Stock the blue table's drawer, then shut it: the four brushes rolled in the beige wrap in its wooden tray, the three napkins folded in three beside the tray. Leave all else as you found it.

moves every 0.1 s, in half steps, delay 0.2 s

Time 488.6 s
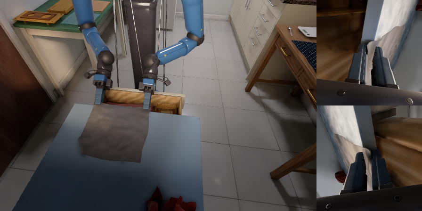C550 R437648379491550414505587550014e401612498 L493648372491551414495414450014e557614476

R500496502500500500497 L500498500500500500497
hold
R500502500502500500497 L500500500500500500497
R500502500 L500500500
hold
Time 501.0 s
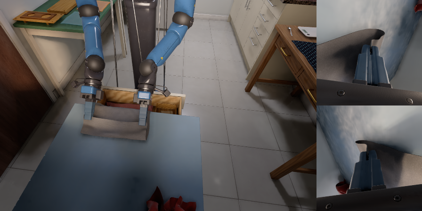C550 R434642354491561421507579561002e419583474 L490641348492562422494421439002e534583460

hold
R500500500
L500500500
R500500502
R500502504 L500502504498500500500
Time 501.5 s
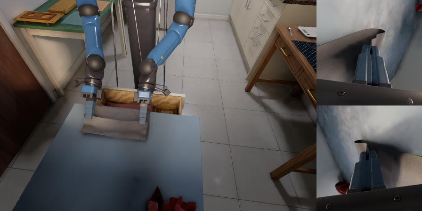C550 R434642354491561421507579561002e419583474 L490642348491562422494421439002e535583460

R501502506498498500500 L501504506
R501502506 L501504506498500500500
R501500506500500500516 L501500506498500500516
R500500504500500500500 L500500504498500500500
hold
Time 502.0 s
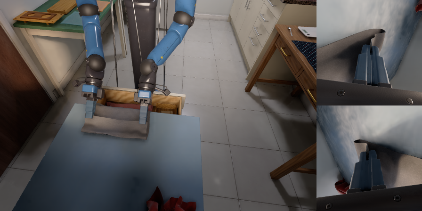C550 R434642356492561421506579560002e419583475 L490642350491560421494420440002e535583461

hold
L500498500
hold
hold
hold
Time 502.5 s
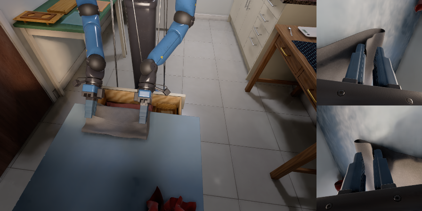C550 R434642356492560421506580560018e419583476 L490642350491560420494420440018e535583461

R500498500
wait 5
R500498502 L500498500
hold
hold
R500498502500500500504 L500498504500500500504
R501490512498500500500 L504490514498500500500
R503482524496500500500 L505482526496500498500
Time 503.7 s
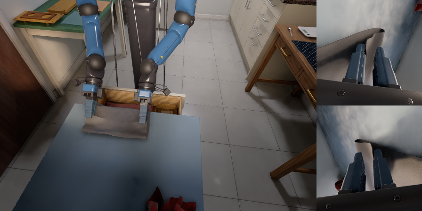C550 R434642356492561421506580560018e419583476 L490642350491560420494420440018e536583462

R504480534494500501500 L506478534496500498500
R504480536494500501514 L504478536496500500514
R503482542494500501500 L505484542494500501500
R503486550494500501500 L505488550494500501500
R506490554494500501500 L506490554492500501500
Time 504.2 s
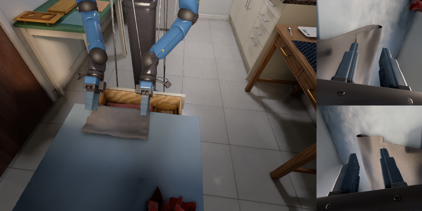C550 R435637365492557418506582556036e414581485 L492637359492557418494418444036e542581469

R506494554492500501508 L506494554492500501508
R506502554494500501500 L506502554494500501500
R505512550496500500500 L503510550496500500500
R505518544496500500500 L503518546496500500500
R504522540496500500500 L504522540496500500500
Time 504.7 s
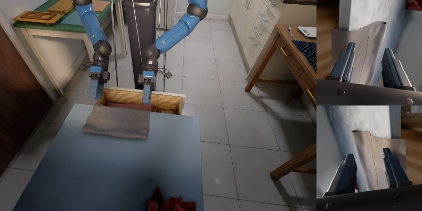C550 R437637381491552415505586551044e404577494 L493637375491551415494414449044e554577473

R504526532496500500500 L503526530
R503528524 L503528524
R502530518 L502530518500500500500
R502530514 L502530514
R501520508 L501520508
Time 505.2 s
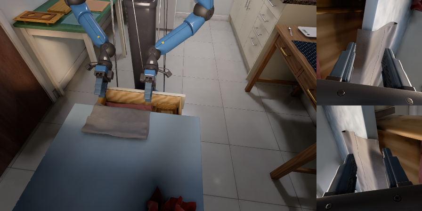C550 R438644388491550414505587549044e398576492 L494644382491550414494413450044e559577470

hold
hold
hold
R501502490500500500506 L499504488500500500506
R500506480 L500510478
R499508476502500500500 L497514474
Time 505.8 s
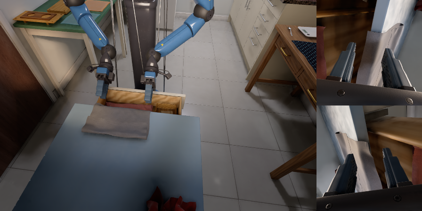C550 R438646389491550414505587549044e398576491 L494646383491550414494413450044e558577469

R497508476 L497514474
R497506476 L497512474
R500506478 L497510476
R500504478 L497506476
R497500476 L497502476
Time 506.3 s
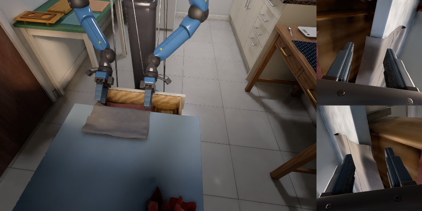C550 R437649382491550414505586550050e405578489 L494650375491550414494413450050e551579469

R497500476 L499500476
R498500478 L499500476
R498500486
R500498496500500500494 L500498498500500500494
R501498506 L501496506
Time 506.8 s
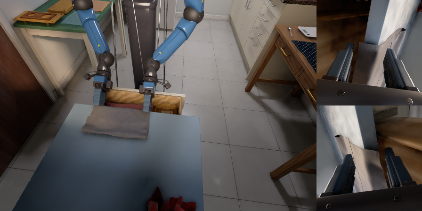C550 R437649376491550414505586550050e409579487 L493651369491550414494413450050e546580469

R501496510 L501494512
R499496510 L501494512
R501498506500500500494 L501494508500500500494
R500498504 L499496506
R500498504500500500494 L501496506500500500494
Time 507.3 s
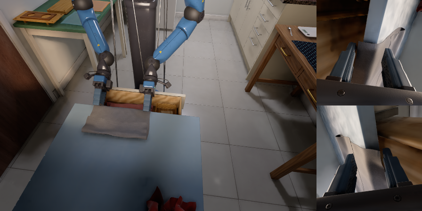C550 R437648377491550414505586550038e408579488 L493650371491550414494413450038e548580470

R500498504 L500496504
R500498502500500500494 L500496504500500500494
R500498502 L500496504
R500498502500500500494 L500496504500500500494
R500498502 L500496504
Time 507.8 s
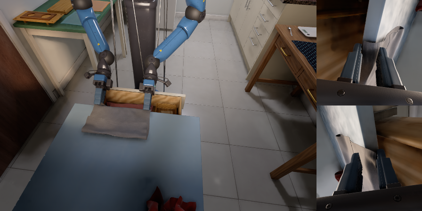C550 R437648378491550414505586550026e407579489 L493648372491550414494413450026e550579470

R500498502500500500494 L500496504500500500494
R500496502
R500498502500500500495 L500498502500500500495
hold
R500500500500500500497 L500498500500500500497
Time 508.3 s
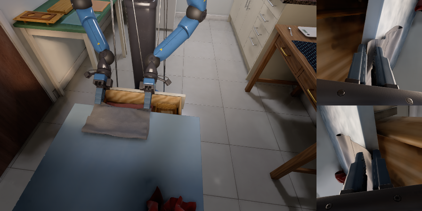C550 R437647379491550414505586550008e407579489 L493648373491550414494413450008e551579470

hold
R498502502500500500497 L500500500500500500497
hold
hold
R500504502502500500504 L500498500500500500504
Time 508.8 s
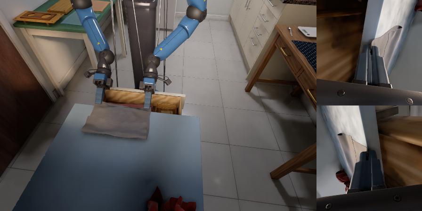C550 R437647379491550414505587549002e407578489 L493648373491550414494413450002e551579470

hold
L500500500
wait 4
R498490498510502499500 L500486496508500499500
R498478496518502500500 L501472492516500498500
R497472492518500500500 L501468490518500500500
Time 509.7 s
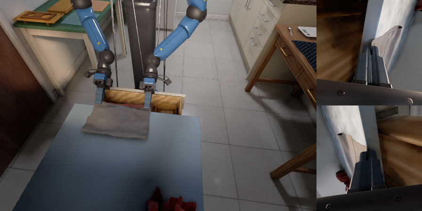C550 R437647379491551414505586550002e407578490 L493647373491551414494414450002e551579471

R497472490518500498500 L501470488518500500500
R498474486520500498500 L498472486520500498500
R500476482524500497500 L498476482524500495500
R498480480524500497500 L498480478526500497500
R498480478524500497500 L498480478524500497500
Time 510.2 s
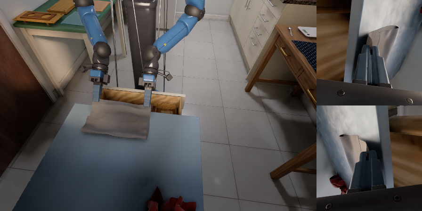C550 R437639376491566425507575566002e411579489 L493639370492566425494424435002e547579473

R498482478526500497500 L498482478524500497500
R499484476526500497500 L497484476526500497500
R499488474526500497500 L497488474528500497500
R497492474530500499500 L497492474528500497500
R497494472532500498500 L497494472530500497500
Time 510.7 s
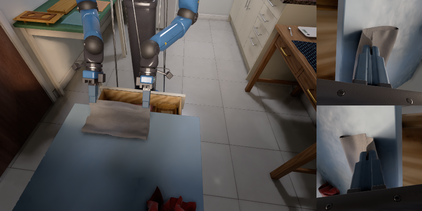C550 R436635370494582443509557581002e418582478 L493634364494582443492442419002e537583464

R497494472530500497500 L497496472532500496500
R497496472530500497500 L497496472532500497500
R495498472530500497500 L497498472530500497500
R497502472530500497500 L497502472530500497500
R497506474532500497500 L497506474530500497500
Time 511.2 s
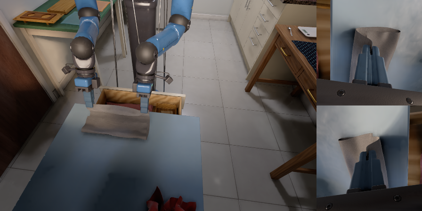C550 R435633361497596471510529595002e423583457 L492633355496596471490471405002e526583445

R497510474532500496500 L497508474530500497500
R497510474530500497500 L497510474530500497500
R497510476530500497500 L497512474530500497500
R497510476528500499500 L499512476530500497500
R498512478526500499500 L498512480528500497500
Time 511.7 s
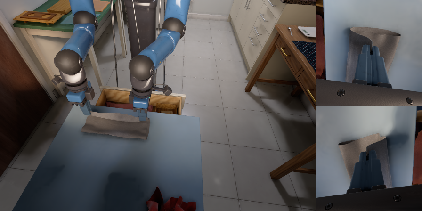C550 R435635355500600497510503599002e425579434 L491635349499600496490496401002e519579423

R498514482526500497500 L498512484524500497500
R498516486524500497500 L498514486524500497500
R498516486522500498500 L498516486524500497500
R498516486524500497500 L498516484524500497500
R498514486522500498500 L498514486522500498500
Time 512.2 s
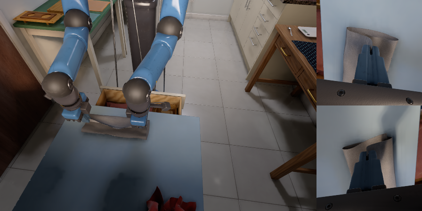C550 R434640350502597522510478597002e426569413 L490639344502598522490522403002e514569404

R499508492514502498500 L499508492512500499500
hold
R500500504500500500500
R501498506
hold
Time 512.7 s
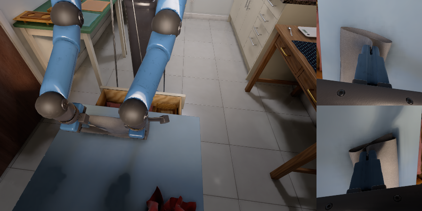C550 R434642347503594535510465593002e426560402 L490642341503594534490534406002e511561394

hold
L500502500502500500500
hold
hold
hold
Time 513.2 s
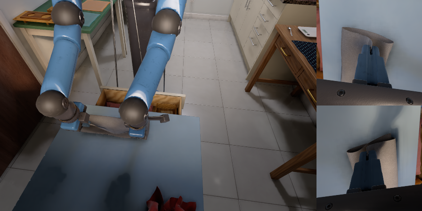C550 R434642348503594535510465593002e426560402 L490642341503594534490535407002e511561393

R500500498498500500510 L500500500500500498510
R501500494498500500524 L500502498500500498524
R501500492 L499502492
R499498490 L499500490
R499496488 L499496490
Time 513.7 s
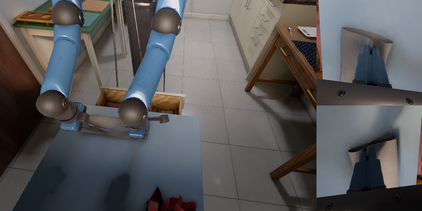C550 R434642347503594534510466594002e427560401 L490642341504594534490534407002e510559392

R499494490500500500510 L499496492500500500508
R499494494 L499496494
R500496496498500500500 L500496496498500500500
R500498498 L500496498
R500496498496500500510 L500494496498500500510
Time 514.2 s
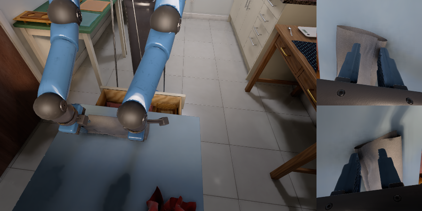C550 R434641344503594534510466594030e427557399 L490642339504594534490534407030e510557389

R499486492492500501500 L499486492494500501500
R499478490490500501500 L501478490490500501500
R499474490490500501500 L499474490488500501500
R499476490490500501500 L499476490490500501500
R499484494 L499486494494500501500
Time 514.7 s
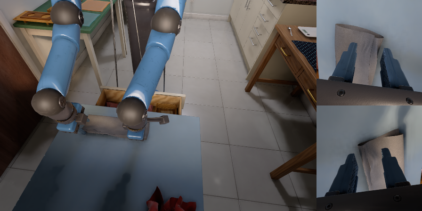C550 R433638342503596528510472595040e426562404 L490638336503596529490529405040e511561394

R500494498498500500500
L500500500
hold
R500500502500502500514 L500498502500498500514
R502498504498514502500 L498498504498486498500
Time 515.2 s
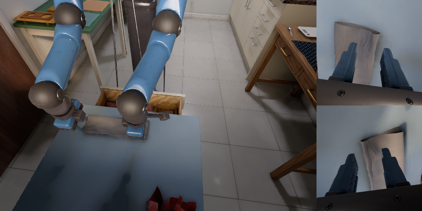C550 R433635341502597524510476596040e426563405 L490635335503597525490525404040e512562395

R505496508496526504500 L499496506495472494500
R505496508495532507500 L497496508493466495500
R505496508495534507500 L497496508493466495500
R505496508497534506500 L497496508493468495500
R505496508497534506500 L497496508495468494500
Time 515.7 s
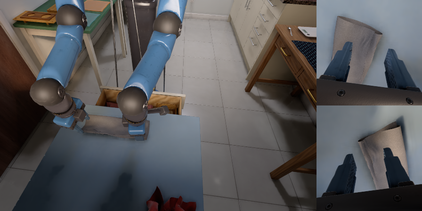C550 R434635342503598521530480593054e426566410 L489635337501598521511521403054e513566400

R505496508495534507500 L497496508495466494500
R503496508495532507500 L497496508493466495500
R503496508497532506500 L497494508493468495500
R505496508497534506500 L499494508495468494500
R505496508495534507500 L499496508495466494500
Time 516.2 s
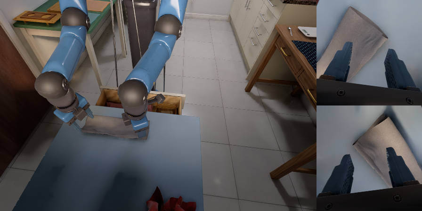C550 R435634344503599515559486579054e427570415 L488634339500599516542514411054e514570405

R505498508495532507500 L497498508493466495500
R505502508496532504500 L497502508494468497500
R507504507496534502500 L497504508496468498500
R507506507496534502500 L495506509496466498500
R507506507494534503500 L495506509494466499500
